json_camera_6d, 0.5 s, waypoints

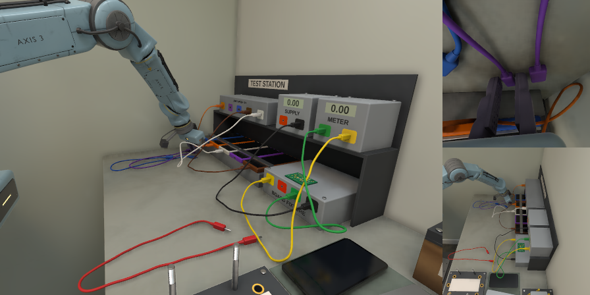R -108 6 888, 26 79 55, -73 -21 65, 17. Base. Camera 275, 2 -96 -28
{"arm": {"position": [-0.108, 0.006, 0.888], "rotation": [-0.631, 0.573, -0.523, -0.730, -0.209, 0.651], "gripper": 0.017}, "base": [0.000, 0.000, 0.000]}

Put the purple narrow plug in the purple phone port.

{"arm": {"position": [-0.108, 0.006, 0.889], "rotation": [-0.636, 0.573, -0.517, -0.724, -0.211, 0.657], "gripper": 0.002}, "base": [0.000, 0.000, 0.000]}
